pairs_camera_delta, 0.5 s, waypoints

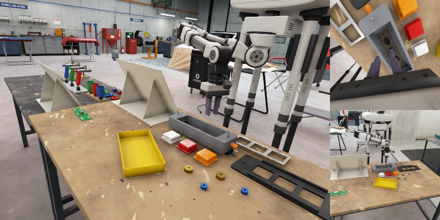R 191 7 795, -6 94 35, -90 10 -41, 28. Base. Camera 407, 6 -93 -36

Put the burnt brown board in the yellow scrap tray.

position x=-41 y=+59 z=+34 rotation rx=+1.3 ry=-15.7 rz=-5.8
